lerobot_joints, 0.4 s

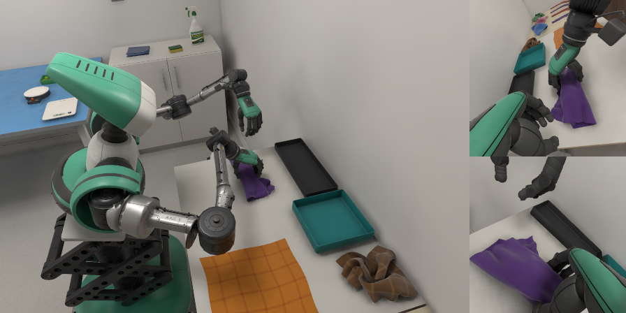R joints 102 33 -80 116 51 -86 72, 541 -4 35, 0 0 -100, 99 16 0, 51, tips 15 13 124, 21 77 125, 4 79 125, -13 74 122, -28 75 109. L joints 87 39 -39 89 92 -96 -24, 580 150 120, -14 -1 -99, -34 94 4, 23, tips 15 -28 124, 21 -66 125, 4 -66 125, -13 -67 121, -27 -69 110. Torso joints 88. Base. Camera 333 -831 802, 15 77 -63, 97 -24 -5
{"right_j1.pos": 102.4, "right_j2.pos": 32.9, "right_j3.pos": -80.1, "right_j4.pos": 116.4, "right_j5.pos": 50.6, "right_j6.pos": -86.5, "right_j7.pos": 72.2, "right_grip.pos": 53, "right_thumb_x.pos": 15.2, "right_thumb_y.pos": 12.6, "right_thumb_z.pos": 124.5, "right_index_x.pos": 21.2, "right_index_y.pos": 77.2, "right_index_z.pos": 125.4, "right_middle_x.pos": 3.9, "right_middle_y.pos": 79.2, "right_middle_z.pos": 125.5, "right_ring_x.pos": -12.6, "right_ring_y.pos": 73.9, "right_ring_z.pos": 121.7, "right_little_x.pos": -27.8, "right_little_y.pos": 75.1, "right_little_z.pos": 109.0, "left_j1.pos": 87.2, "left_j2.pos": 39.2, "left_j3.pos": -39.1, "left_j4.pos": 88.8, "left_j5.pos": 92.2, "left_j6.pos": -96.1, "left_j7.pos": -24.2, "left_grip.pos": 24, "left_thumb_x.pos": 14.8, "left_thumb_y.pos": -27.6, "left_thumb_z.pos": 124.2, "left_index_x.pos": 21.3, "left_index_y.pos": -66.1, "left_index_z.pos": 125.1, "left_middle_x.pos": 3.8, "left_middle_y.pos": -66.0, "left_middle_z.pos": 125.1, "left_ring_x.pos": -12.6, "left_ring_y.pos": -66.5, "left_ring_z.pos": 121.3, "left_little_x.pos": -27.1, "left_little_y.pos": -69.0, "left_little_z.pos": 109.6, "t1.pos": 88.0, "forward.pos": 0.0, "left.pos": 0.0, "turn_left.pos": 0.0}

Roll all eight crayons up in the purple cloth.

{"right_j1.pos": 103.2, "right_j2.pos": 32.6, "right_j3.pos": -79.0, "right_j4.pos": 115.5, "right_j5.pos": 52.0, "right_j6.pos": -87.0, "right_j7.pos": 71.1, "right_grip.pos": 38, "right_thumb_x.pos": 15.2, "right_thumb_y.pos": 22.3, "right_thumb_z.pos": 123.4, "right_index_x.pos": 21.3, "right_index_y.pos": 73.2, "right_index_z.pos": 124.4, "right_middle_x.pos": 3.9, "right_middle_y.pos": 75.7, "right_middle_z.pos": 124.5, "right_ring_x.pos": -12.6, "right_ring_y.pos": 71.8, "right_ring_z.pos": 121.7, "right_little_x.pos": -27.8, "right_little_y.pos": 73.2, "right_little_z.pos": 109.0, "left_j1.pos": 87.2, "left_j2.pos": 39.2, "left_j3.pos": -39.1, "left_j4.pos": 88.7, "left_j5.pos": 92.2, "left_j6.pos": -96.1, "left_j7.pos": -24.3, "left_grip.pos": 24, "left_thumb_x.pos": 14.9, "left_thumb_y.pos": -27.4, "left_thumb_z.pos": 124.2, "left_index_x.pos": 21.2, "left_index_y.pos": -65.8, "left_index_z.pos": 125.1, "left_middle_x.pos": 3.9, "left_middle_y.pos": -66.0, "left_middle_z.pos": 125.0, "left_ring_x.pos": -12.6, "left_ring_y.pos": -66.6, "left_ring_z.pos": 121.2, "left_little_x.pos": -27.0, "left_little_y.pos": -69.2, "left_little_z.pos": 109.6, "t1.pos": 88.0, "forward.pos": 0.2, "left.pos": 0.0, "turn_left.pos": 0.0}
